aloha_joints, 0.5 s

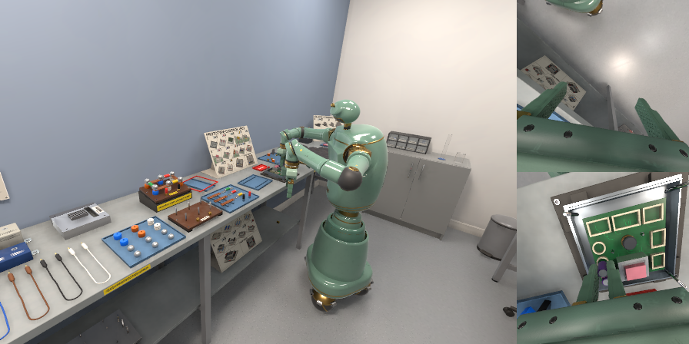R joints 92 52 -79 122 123 -116 141, 446 -214 60, 1 0 -100, 55 84 0, 14. L joints 101 72 -78 121 136 -122 92, 433 331 123, 1 0 -100, -1 100 0, 110. Torso joints 227. Base. Camera 535 1407 627, 4 -93 -37, -100 -7 7
[1.763, 1.254, -1.366, 2.118, 2.379, -2.127, 1.607, 1.00, 1.598, 0.912, -1.387, 2.123, 2.148, -2.030, 2.452, 0.13, 0.227, 0.000, 0.000, 0.000]

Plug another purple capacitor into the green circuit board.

[1.762, 1.252, -1.367, 2.116, 2.379, -2.127, 1.607, 1.00, 1.546, 0.911, -1.390, 2.117, 2.079, -1.997, 2.427, 0.00, 0.227, 0.000, 0.000, 0.000]
